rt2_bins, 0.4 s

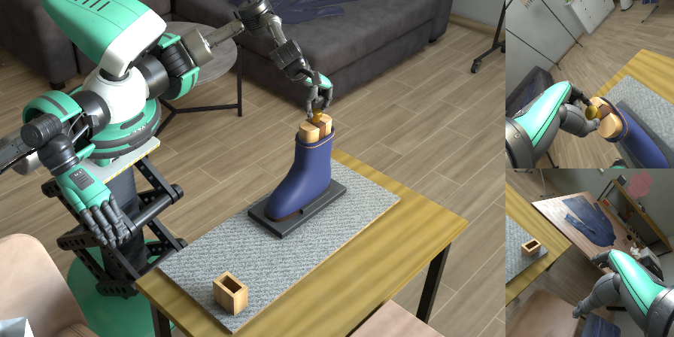R 443 -390 378, 0 0 -100, 100 0 0, 96, tips 15 -12 123, 21 106 124, 4 106 125, -13 107 122, -28 104 102. L 533 297 319, 0 -2 -100, -34 -94 2, 16, tips 17 -26 124, 15 -68 125, 7 -44 69, -10 -41 62, -21 -41 56. Camera 1219 -924 1239, -46 63 -63, 80 59 0

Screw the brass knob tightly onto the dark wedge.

0 128 128 128 128 128 128 0 128 128 128 128 128 128 128 128 128 128 128 128 128 128 128 128 128 128 128 128 128 255 124 125 128 134 130 127 128 128 128 128 128 128 128 128 128
